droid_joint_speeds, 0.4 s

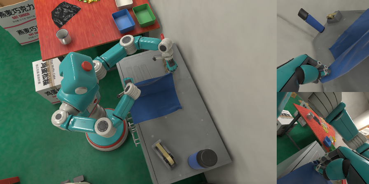R joints 105 -8 -84 79 132 -65 -53, 219 173 932, -13 12 -98, -70 70 18, 0, tips 10 24 82, 15 32 83, 2 29 83, -8 28 80, -18 30 72. L joints 111 73 -87 68 111 -76 -39, 393 348 934, 1 0 -100, -84 55 0, 0, tips 9 -31 82, 14 -30 82, 2 -30 83, -8 -29 81, -18 -31 72. Torso joints 252. Camera 523 -181 1908, -22 33 -92, 89 46 -5

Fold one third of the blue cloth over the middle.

[-0.35, 0.22, -0.02, 0.12, -0.04, 0.08, -0.25, 1.00, 0.000, 0.000, 0.000, 0.000, 0.000, 0.000, 0.000, 0.000, 0.000, 0.000, 0.000, 0.000, 0.000, 0.000, 0.000, -0.15, -0.20, -0.09, -0.03, -0.14, 0.10, 0.14, 0.99, 0.000, 0.000, 0.000, 0.000, 0.000, 0.000, 0.000, 0.000, 0.000, 0.000, 0.000, 0.000, 0.000, 0.000, 0.000, 0.000]
